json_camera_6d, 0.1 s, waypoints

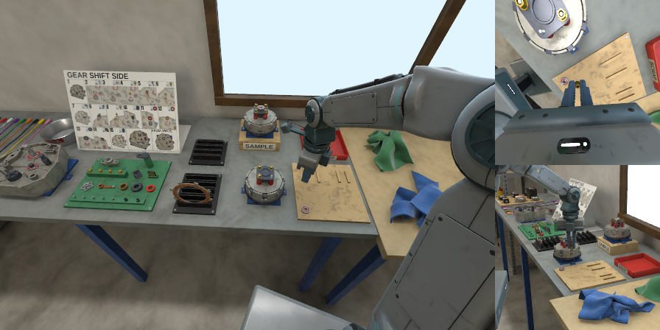R 177 34 665, 1 69 72, 50 -63 60, 9. Base. Head 21 46. Camera 616, 0 -69 -72
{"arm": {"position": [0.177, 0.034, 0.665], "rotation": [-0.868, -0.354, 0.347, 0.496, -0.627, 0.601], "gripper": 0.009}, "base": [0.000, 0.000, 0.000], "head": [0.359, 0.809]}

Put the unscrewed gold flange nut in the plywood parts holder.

{"arm": {"position": [0.182, 0.044, 0.675], "rotation": [-0.716, -0.501, 0.486, 0.698, -0.517, 0.495], "gripper": 0.000}, "base": [0.000, 0.000, -0.001], "head": [0.356, 0.809]}
